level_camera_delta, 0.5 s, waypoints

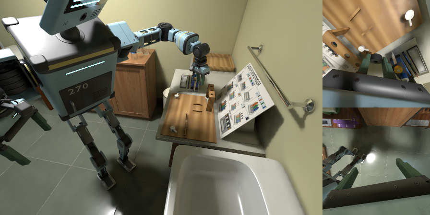R -374 360 275, 16 99 2, 8 1 -100, 110. L 250 514 870, 12 99 3, -47 4 88, 33. Base. Camera 657, -1 64 77, 100 1 0

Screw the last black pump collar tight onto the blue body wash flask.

R500501500 L502458552525416505497 B500500500
